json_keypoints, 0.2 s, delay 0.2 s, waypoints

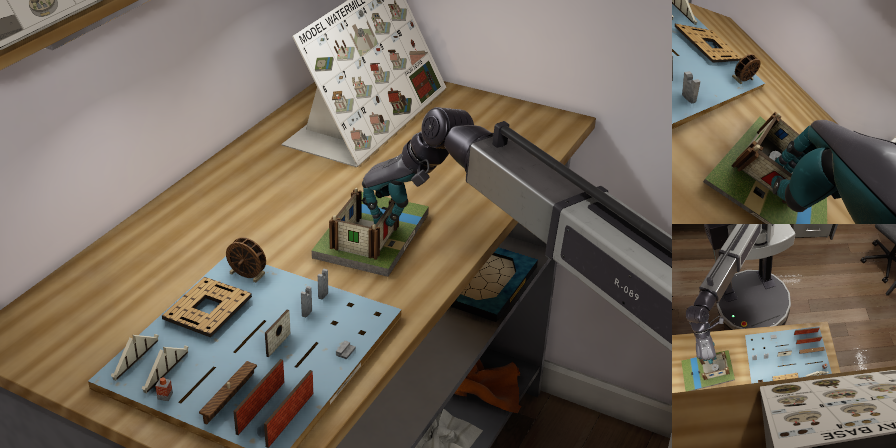R 633 -473 922, -1 -1 -100, 98 -19 -1, 4, tips 14 36 122, 24 55 121, 6 56 122, -7 29 64, -17 30 56. Base. Camera 336 1049 1954, 20 -80 -56, -97 -24 -2
{"arm": {"points": [635.0, -472.0, 1042.2, 621.5, -470.5, 922.4, 645.3, -475.2, 922.1], "thumb": [14.1, 36.4, 121.6], "index": [23.5, 55.3, 121.3], "middle": [6.2, 56.0, 122.2], "ring": [-7.4, 28.9, 64.3], "little": [-16.6, 30.5, 55.9]}, "base": [0.0, 0.0, 0.000]}

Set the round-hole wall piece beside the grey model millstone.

{"arm": {"points": [634.8, -471.4, 1042.2, 616.2, -468.9, 922.4, 650.2, -475.6, 922.0], "thumb": [15.1, 32.6, 121.4], "index": [23.6, 61.3, 122.3], "middle": [6.2, 62.0, 122.2], "ring": [-8.4, 29.9, 70.3], "little": [-17.5, 30.5, 64.0]}, "base": [0.3, 0.2, 0.000]}
